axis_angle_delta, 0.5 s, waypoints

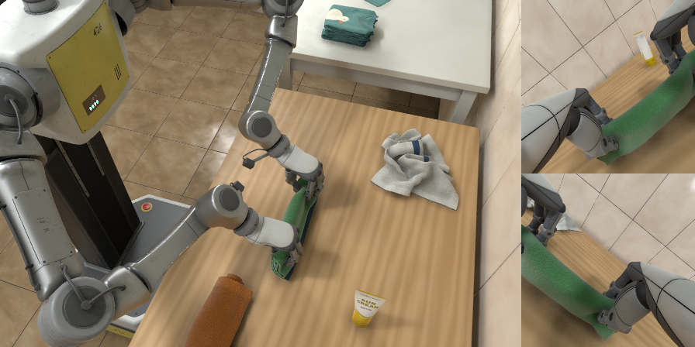R 622 -138 56, 21 1 -98, 97 9 21, 8, tips 15 30 135, 26 53 135, 7 55 137, -11 51 131. L 624 45 56, 20 -3 -98, -97 11 -21, 9, tips 15 -29 135, 25 -54 136, 8 -55 137, -12 -52 131. Base. Camera 742 -630 990, -22 59 -78, 95 32 -3

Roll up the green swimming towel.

right position: -1.3 0.0 -1.2; rotation: -0.07 1.00 0.03 10.9; gripper: 0.0; thumb: 0.7 4.9 -2.3; index: -0.8 -2.5 -1.3; middle: -0.2 -1.6 -0.9; ring: 0.0 -0.4 -0.2
left position: -1.3 0.0 -1.2; rotation: 0.13 0.99 -0.01 10.7; gripper: 0.0; thumb: 0.7 -5.0 -2.3; index: -0.8 2.6 -1.4; middle: -0.3 1.7 -1.0; ring: 0.0 0.6 -0.3
